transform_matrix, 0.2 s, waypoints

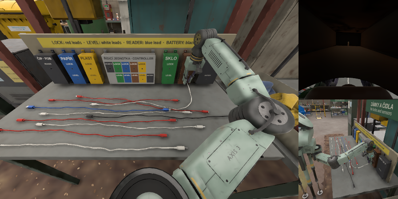R 797 -241 74, 21 1 -98, 3 -100 0, 21. Base. Head 0 42. Camera 240 0 406, 74 0 -67, 0 -100 0
matrix: 0.977 0.028 0.211 0.797 0.027 -1.000 0.008 -0.241 0.211 -0.002 -0.978 0.074; gripper: 0.021
base: 0.000 0.000 0.000
head: 0.001 0.732

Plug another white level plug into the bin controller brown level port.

matrix: 0.977 0.028 0.211 0.782 0.027 -1.000 0.007 -0.240 0.211 -0.002 -0.977 0.088
